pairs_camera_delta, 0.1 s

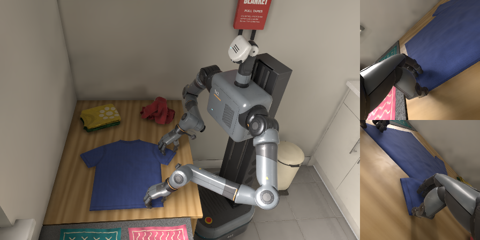R -59 172 1546, -7 76 65, -95 15 -28, 41, tips 17 18 124, 26 76 125, 6 75 125, -15 76 121. L -109 374 1304, -7 76 65, 99 -2 13, 41, tips 17 -18 123, 26 -75 124, 6 -76 124, -15 -76 121. Base. Camera 1156, 8 -76 -65

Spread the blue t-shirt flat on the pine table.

R: position x=+0 y=+2 z=+2 grip=+1 thumb thumb_x=+0 thumb_y=+0 thumb_z=+0 index index_x=+0 index_y=+0 index_z=+0 middle middle_x=+0 middle_y=+0 middle_z=+0 ring ring_x=+0 ring_y=+0 ring_z=+0 | L: position x=+0 y=+2 z=+2 grip=+1 thumb thumb_x=+0 thumb_y=+0 thumb_z=+0 index index_x=+0 index_y=+0 index_z=+0 middle middle_x=+0 middle_y=-1 middle_z=+0 ring ring_x=+0 ring_y=+0 ring_z=+0
